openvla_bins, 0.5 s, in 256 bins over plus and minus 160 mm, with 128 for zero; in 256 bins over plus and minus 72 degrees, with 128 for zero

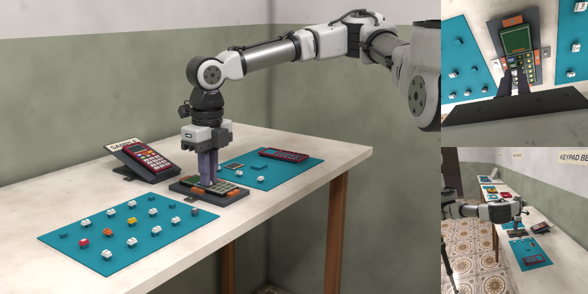R -25 67 978, 2 96 29, 64 -23 73, 12. Base. Camera 386, -1 -96 -29

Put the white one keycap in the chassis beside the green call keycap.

129 132 129 129 128 128 47 128 128 128
